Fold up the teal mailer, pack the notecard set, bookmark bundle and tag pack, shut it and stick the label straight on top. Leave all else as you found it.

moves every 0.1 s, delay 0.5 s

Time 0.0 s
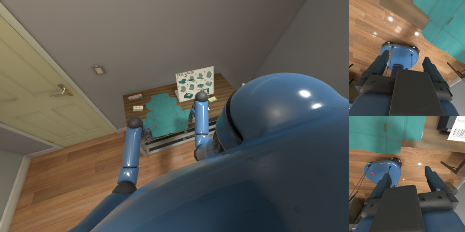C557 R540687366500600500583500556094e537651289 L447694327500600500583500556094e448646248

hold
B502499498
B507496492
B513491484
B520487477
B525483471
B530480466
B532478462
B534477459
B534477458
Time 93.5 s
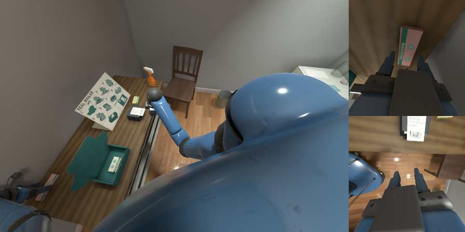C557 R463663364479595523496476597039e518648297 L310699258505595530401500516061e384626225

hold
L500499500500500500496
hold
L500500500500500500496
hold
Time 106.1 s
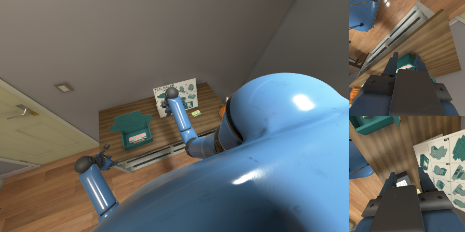C557 R490678376485598515482482597060e527649298 L402695293506596528416490554046e446653215

R544525520498494496500 L498495509500517504496
R544525520498494496500 L498495508500517504500
R544525520498494496500 L497495508500518504500
R544525519497494496500 L497495508500518504500
R542524519497495496500 L498495509500518504500
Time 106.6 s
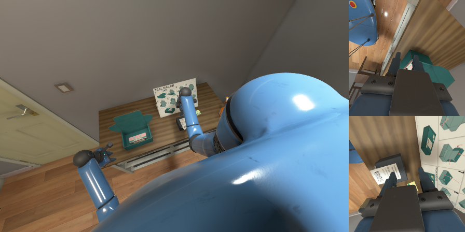C557 R514693386491599509470488595060e532648303 L401693298506596526441483579034e443652220

R536522517498495497500 L498495509500518504500
R528520513499496498500 L498495509500518504500
R517519508499498498500 L497495509500518504500
R508518504 L497495508500517504500
R503511501 L498497504500510502500
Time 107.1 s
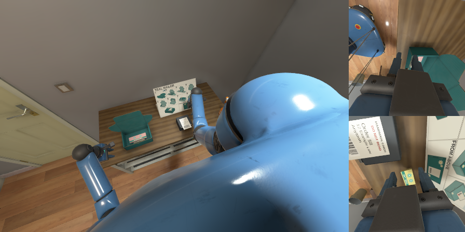C557 R539707397496600503459496591060e538642315 L399690303507597523472479594030e439652225

hold
hold
L500499500
hold
R499500500500499500500
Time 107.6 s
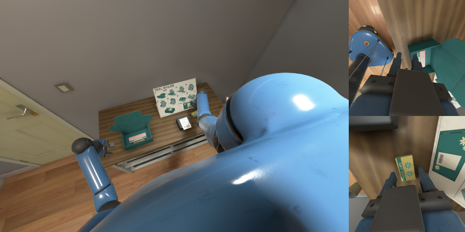C557 R552719403500600499454500589060e543634328 L398687308507598521507479597030e436650231

R499503500500499500496
R498509499
R498513499
R499514499
R500510499501500500496
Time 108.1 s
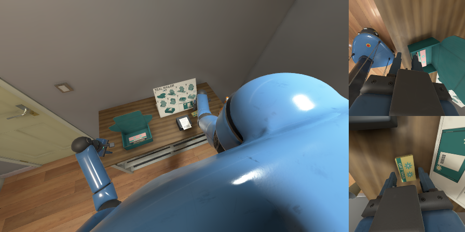C557 R552720403500600500454500589060e543634328 L398687308507598521509479597030e436650231

R500504500
R500500500500500500500
R500499500
R500500500500500500496
hold
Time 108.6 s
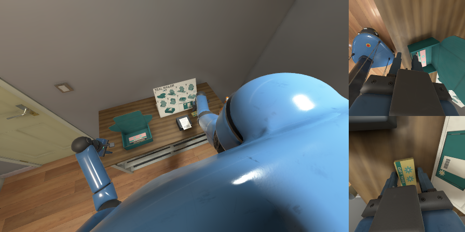C557 R551725402500600500453500588056e543632330 L398687308507598521509479597030e436650231

R500499500500500500496
hold
R500500499500500500496
hold
hold
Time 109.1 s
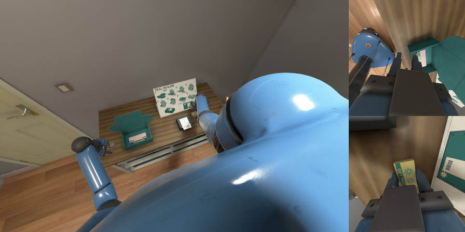C557 R551726402500600500453500588048e543632331 L398687308507598521509479597030e436650231

hold
R500489501 L500498503500506501500
R500477501 L499497505500512503500
R500466500 L498497506500514503500
R498460498500501500500 L498497507500514502500
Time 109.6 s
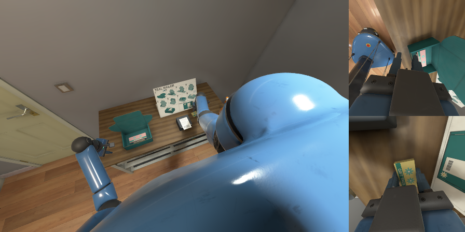C557 R551726402500600500453500588046e543632331 L398687308507598521509479597030e436650231

R489460492 L498496508500516503500
R477465485499501500500 L497496509501517503500
R466479477499502500500 L497497508501517503500
R459492471 L497496509500518503500
R456499468 L498496509500518503500
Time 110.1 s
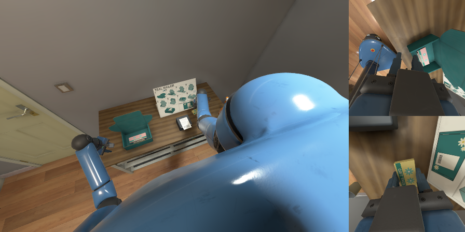C557 R551715402500600501453499588046e543636326 L397686311507598519526479594030e434649233

R455501468500501501500 L498496509500518503500
R455501468500502501500 L498497508500518503500
R456500468 L498496509501518503500
R456500469499501500500 L498496509501517503500
R456501469499501500500 L498496508500517503500
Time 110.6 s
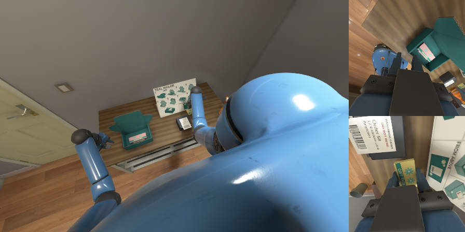C557 R535702392501600501455500589046e537644313 L396684316508598517557481580030e432648239

R455500471 L497496509500518502500
R454500473500502501500 L497497509500518502500
R453500474 L497496509500518503500
R452500476 L498496508501518503500
R451500478499501500500 L498496509501518502500
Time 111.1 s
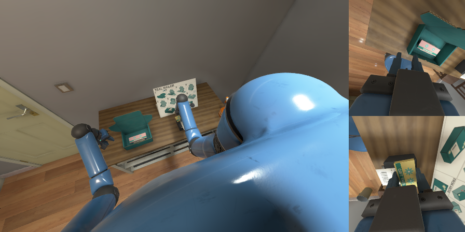C557 R513702376500600501457500590046e531649298 L395683320508598516579484559030e429645244

R450500479500502500500 L498496509500518502500
R449499481500502501500 L497496509500517502500
R449500483 L497497509500517502500
R449500483 L498496509501518502500
R450499482500501500500 L498496509501518502500
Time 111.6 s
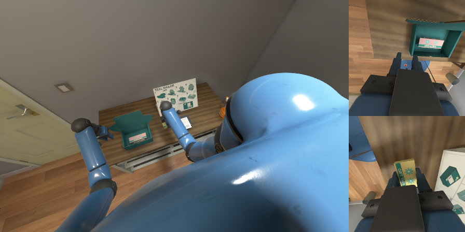C557 R485703360501600500460500591046e526650292 L393681325508599513596489525030e427642250

R450499483500502501500 L498496508500518501500
R449499483 L498496508500518501500
R451499483500501500500 L497496509501518502500
R456500484500501500500 L497496509501518502500
R467503488 L498496509501518501500
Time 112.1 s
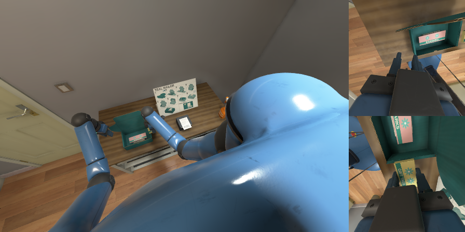C557 R457703350501600500462500592046e516648294 L392679330509599511599492491030e424639255

R479506493 L498496508500516501500
R490505497 L499498505500510501500
R497501499
hold
hold
